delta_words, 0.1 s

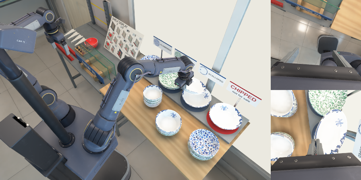R 247 879 721, 15 98 14, 74 -20 65, 3. L -491 701 906, 0 100 0, 83 0 -56, 110. Base. Camera 1084, -4 78 63, 100 5 0

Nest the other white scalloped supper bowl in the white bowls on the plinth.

R right 40 down 25 near 13 tipaway 1 tipright 1 close 3 L right 0 B500500500
